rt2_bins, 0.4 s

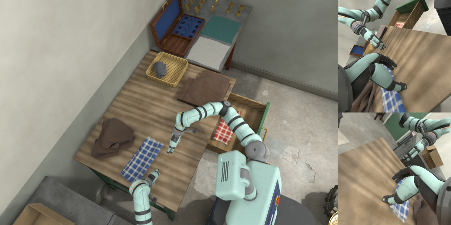R 563 -102 886, 12 -1 -99, 9 100 0, 51, tips 12 8 104, 18 71 105, 3 71 105. L 576 107 885, 14 -1 -99, 7 100 0, 51, tips 13 -8 104, 18 -71 105, 3 -72 105. Base. Camera 299 335 2148, 26 -43 -86, -89 -45 -5

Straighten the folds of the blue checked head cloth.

0 128 128 128 128 128 128 94 128 128 128 128 128 128 128 128 128 128 128 128 128 128 128 93 128 128 128 128 128 128 128 128 128 167 138 128
